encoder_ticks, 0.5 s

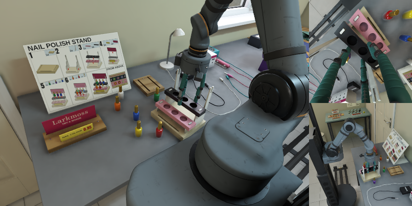R joints 82 -69 32 120 -7 33 -30, 393 -224 109, 0 1 -100, -13 99 1, 61. Torso joints 790. Base. Camera -16 258 582, 61 -47 -64, -56 -82 8
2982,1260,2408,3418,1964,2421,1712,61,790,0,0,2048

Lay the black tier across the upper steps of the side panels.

2982,1259,2411,3419,1962,2417,1716,77,790,0,0,2048
